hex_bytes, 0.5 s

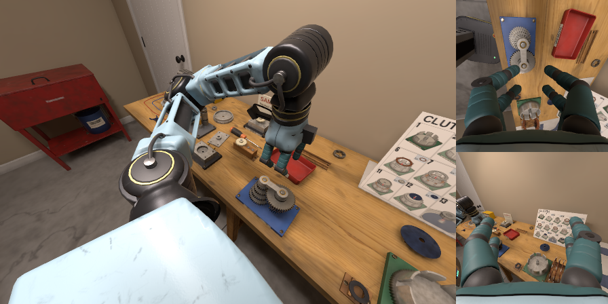R 416 47 -225, 20 7 98, 97 9 -20, 112, tips 19 -66 131, 19 66 131, -19 66 131, -19 -66 131. L 134 277 245, 20 98 9, 67 -21 71, 36, tips 18 26 131, 19 -26 131, -19 -26 131, -19 26 131. Base. Head 59 46. Camera 1395, 0 72 70, 100 0 0

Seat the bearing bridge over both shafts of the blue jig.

8008008008008008000008008008008008008008008008008008008007E683B750623762805ACF800800800800800800800800800800800800800800800800800
